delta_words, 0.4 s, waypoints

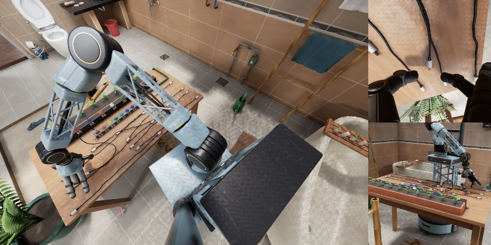R -604 777 104, -18 97 -17, 39 -8 -92, 48, tips 0 -37 158, 30 122 159, 0 35 160, -30 123 158. Base. Camera 829, 0 87 49, 100 0 0

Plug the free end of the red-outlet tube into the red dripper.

R right 1 down 2 tipaway 0 close 2t500502500i500502498m500498500r500502499 B500500500
